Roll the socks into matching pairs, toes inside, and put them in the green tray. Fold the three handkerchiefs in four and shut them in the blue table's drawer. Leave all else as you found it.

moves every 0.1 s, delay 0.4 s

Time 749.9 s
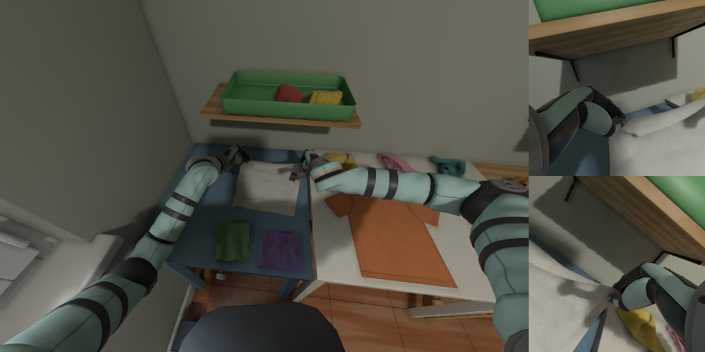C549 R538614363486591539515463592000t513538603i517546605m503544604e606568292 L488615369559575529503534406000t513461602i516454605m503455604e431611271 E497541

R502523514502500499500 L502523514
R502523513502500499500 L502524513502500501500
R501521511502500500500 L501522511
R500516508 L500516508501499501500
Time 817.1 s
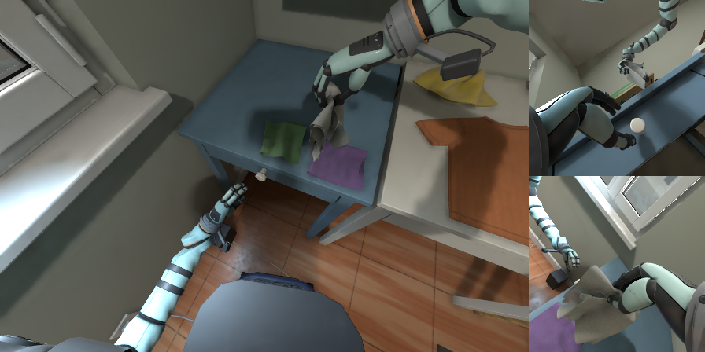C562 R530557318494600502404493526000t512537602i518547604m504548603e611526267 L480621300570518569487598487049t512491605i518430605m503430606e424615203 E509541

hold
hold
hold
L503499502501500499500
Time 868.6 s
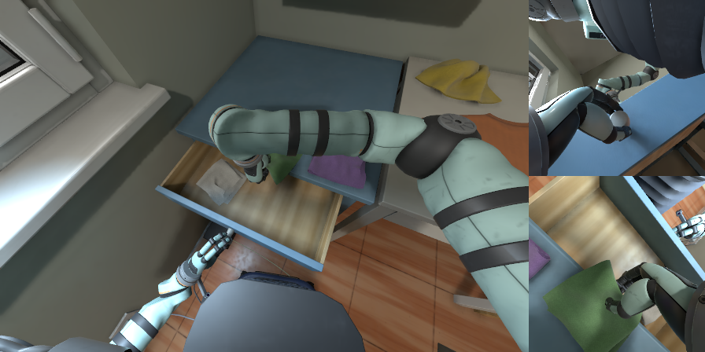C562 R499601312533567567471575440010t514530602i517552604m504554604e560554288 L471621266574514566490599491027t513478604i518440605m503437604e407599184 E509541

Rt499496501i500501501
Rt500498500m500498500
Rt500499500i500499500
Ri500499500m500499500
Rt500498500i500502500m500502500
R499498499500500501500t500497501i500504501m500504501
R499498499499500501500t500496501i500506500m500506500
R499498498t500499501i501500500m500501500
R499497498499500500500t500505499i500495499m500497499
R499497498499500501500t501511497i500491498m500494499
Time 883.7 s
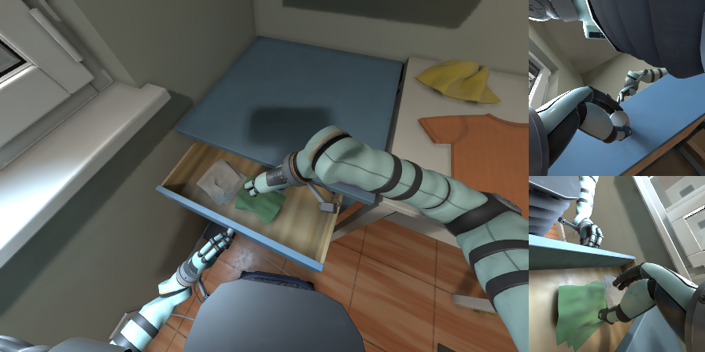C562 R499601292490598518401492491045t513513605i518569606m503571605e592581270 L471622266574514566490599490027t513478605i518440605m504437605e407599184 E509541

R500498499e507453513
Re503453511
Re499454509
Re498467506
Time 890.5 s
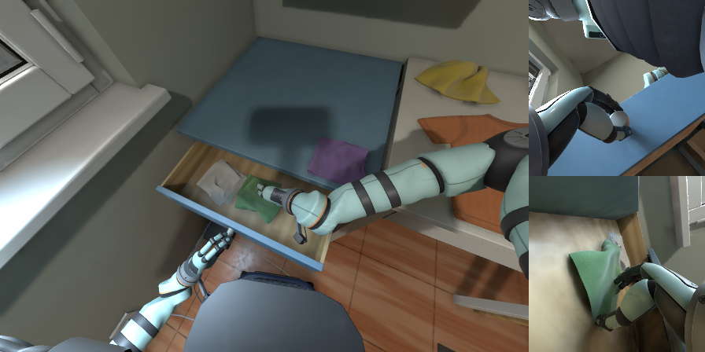C562 R503627303501590544408483536059t513503604i518574605m503574605e588555283 L471622267574514566490599490027t513478605i518441605m503438604e407599184 E509541

hold
R500501501
hold
Rt500501500
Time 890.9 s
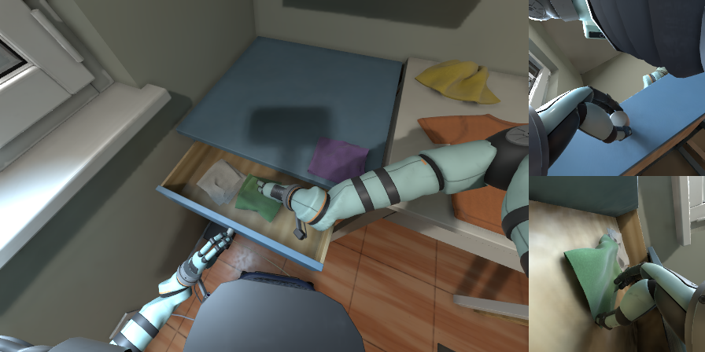C562 R503627304502589545408483537058t513504604i518574605m503574605e588554283 L471622267574514566490599490027t513478605i518441605m503438604e407599184 E509541

R500497499
R500492497500499501500
R499484494498499500500
R498478492497500500500t499500500i500501500m500501500e499479504 L499499499
R499476491497500500500e499477503
R500475491496499500500t500498500i500502500m500502500e502475501
R502471491495499500500i500502500m500502500e503470499
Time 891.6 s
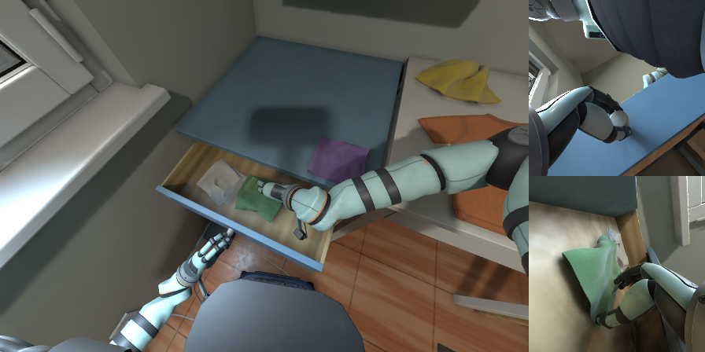C562 R503626303501589545408483536058t513504604i518574605m503574605e588554282 L471622266574514566490599490027t513478605i518441605m503438604e407599184 E509541

R504469490493500499500t500498500
R506467490492500499500t500496500i500503500m500503500
R507467490491500500500t500498500i500502500m500502500
R509469490491500500500t500496500i500504500m500504500
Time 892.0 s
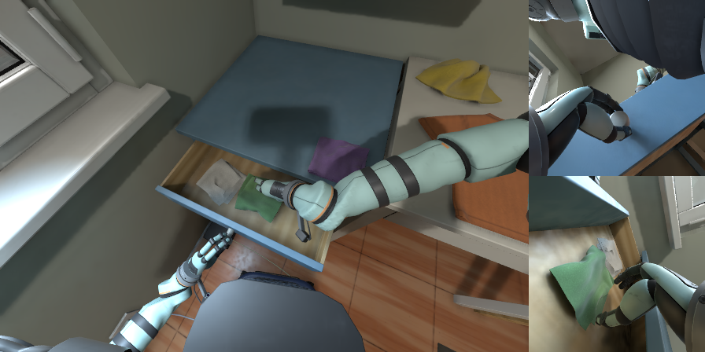C562 R502614299501592539408485536060t513504604i518575605m503576605e589540283 L471621266574514566490599490027t513478605i518441605m503437604e407599183 E509541

R511472491491500499500t500498500i500502500m500502500
R516474496492500499500t500497500i500503500m500503500
R521476502492500499500t500498500e511462479 Lm501507499e500500500
R528478509492501499500t500498500i500502500m500503500e510459474
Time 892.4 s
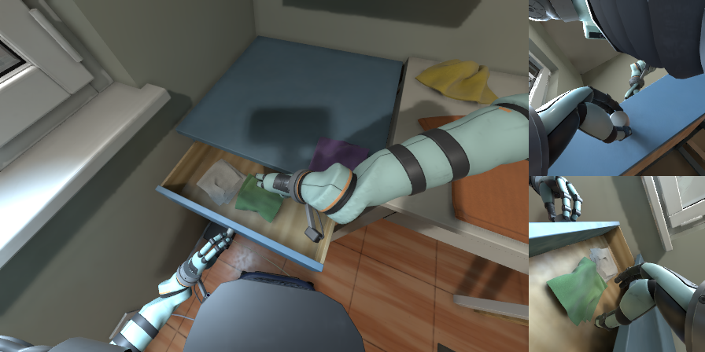C562 R505602295501596529408489538065t513501604i518578605m503578605e591528281 L471622266574514566490599491027t513478605i518441605m503437604e407599184 E509541

R532480514492501498500t500498500i500502500e506460473
R533484516493501499500e504466475
R532487518495501500500e510485481
R530494519496501501500
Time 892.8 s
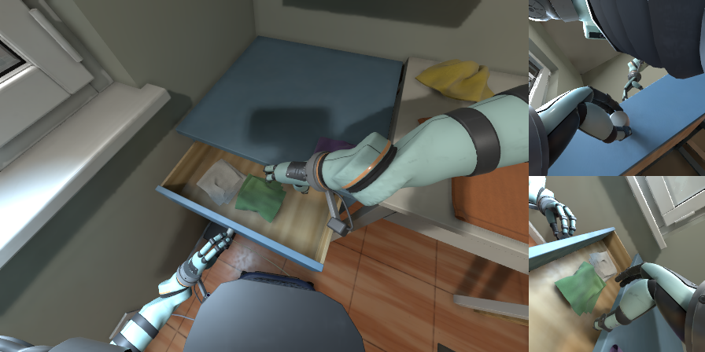C562 R513590294502599516408496538072t513497604i518581605m503581605e597507270 L471622266574514566490599491027t513478605i518441605m504437605e407599183 E509541

R528501518497500501500
R527507518497500501500
R526510518497500501500
R524511517498500500500
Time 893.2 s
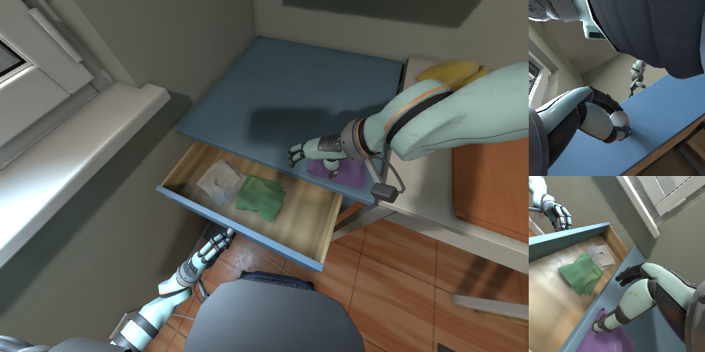C562 R528584301503600507408500540075t513496604i518583605m503583605e604501261 L471622266574514566490599491027t513478605i518441605m504437605e407599184 E509541

R521511515498500500500
R515509511
R510506507
R505502503500501500500
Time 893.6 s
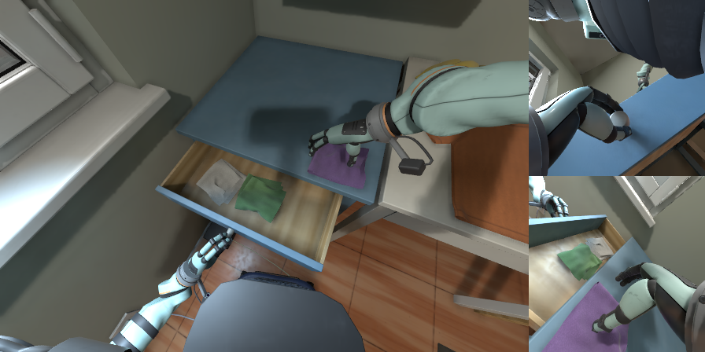C562 R538587308500600502408499540075t513496604i518583605m503583605e611510260 L471622266574514566490599490027t513478605i518441605m504437605e407599183 E509541

R501499501
R499498500500500500500
hold
hold
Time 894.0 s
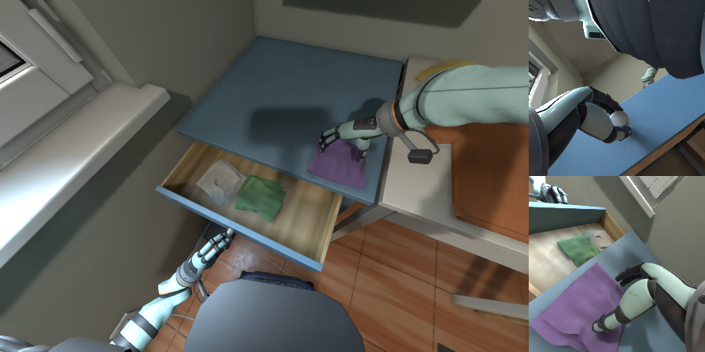C562 R546592314500600500408500540075t513496604i518583605m503583605e614517260 L471622266574514566490599490027t513478605i518441605m504437605e407599183 E509541

R499503499
R499507499501501500500t500501500i500499500m500499500
R499510499501502501500
R499512499
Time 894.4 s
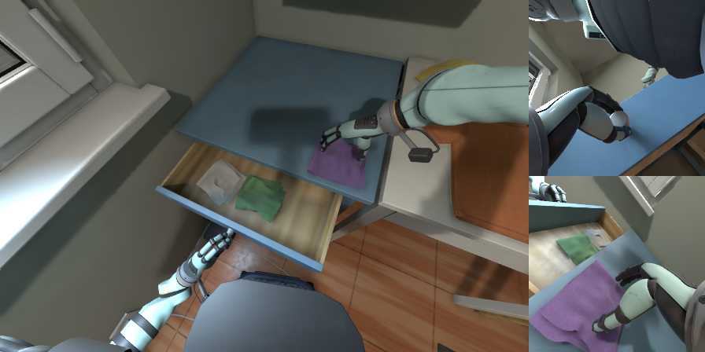C562 R546592314500600500408500540075t513496604i518583605m503583605e614517260 L471622266574514566490599490027t513478605i518441605m504437605e407599183 E509541

R499510499500501501500
R498506499t500499500i500501500m500501500
R498502499501497500500
R498499499501493500500t500499500
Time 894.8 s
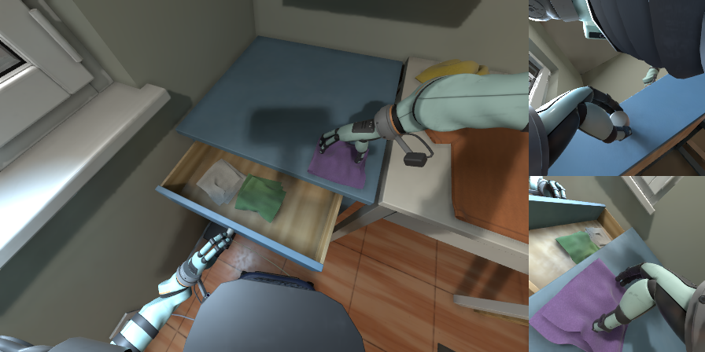C562 R545595314499600501409499541074t513496604i518582605m503582605e614518261 L471622266574514566490599490027t513478605i518441605m504437605e407599183 E509541

R497499499500490500500e500511504
R497499500500487500500t500499500i500501500m500501500
R496499500500486501500
R496499499500485501500
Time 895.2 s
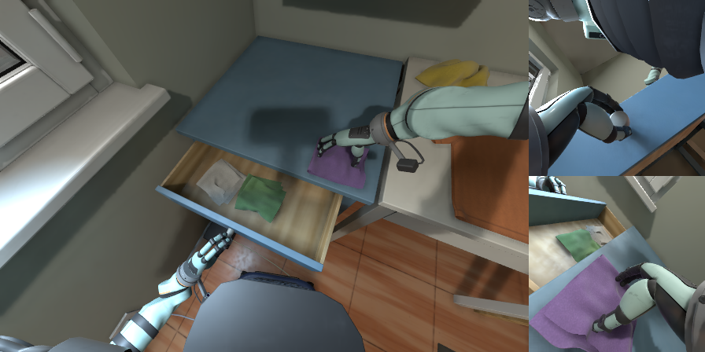C562 R545599314499600501408498539075t513495604i518583605m503583605e614522262 L471622266574514566490599491027t513478605i518441605m504437605e407599184 E509541

R497499499500486500500
R497499499500488500500
R497499499500488500500t499501501e493504508
R497499499500488500500t499502501
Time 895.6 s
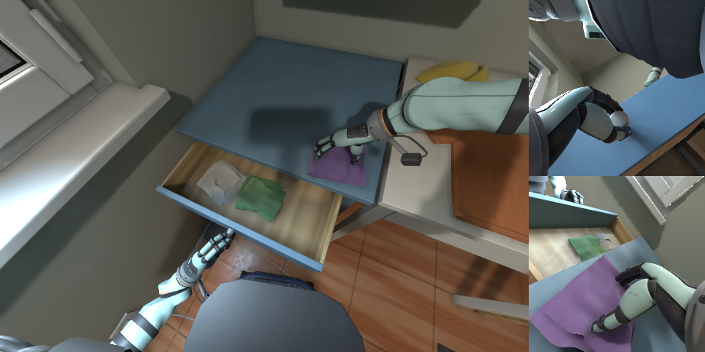C562 R544599314498600501403498523078t513494604i518584605m503583605e614526263 L471622266574514566490599490027t513478605i518441605m504437605e407599184 E509541

R496499499500489500500
R496499499500489500500
R497499499500489500500
R496499498500489500500t499502500e496514506
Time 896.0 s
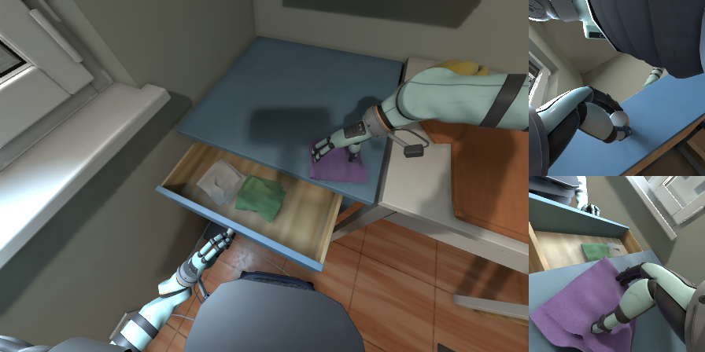C562 R542599314498600500400498501078t513493604i518584605m503584605e612529267 L471622266574514566490599490027t513478605i518441605m504437605e407599184 E509541

R497499498500488500500
R497499499500488500500t499502500
R497499498500489500500e494513506
R497499498500489500500
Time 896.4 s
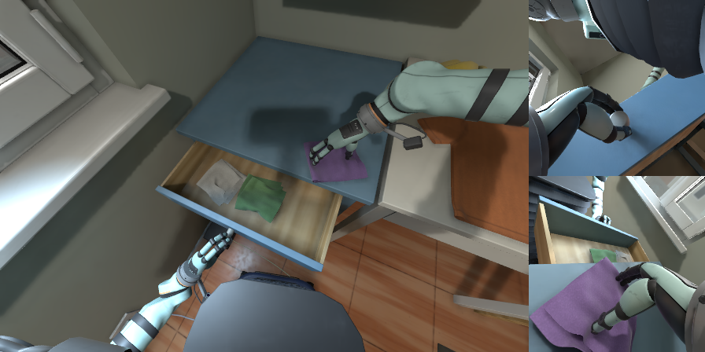C562 R541599314498600500401498484077t513494605i518584605m503584605e610533269 L471622266574514566490599490027t513478605i518441605m504437605e407599184 E509541

R497500498500489500500
R497500498500489500500
R497499497500488500500
R497499497500488500500t500501500e493511506
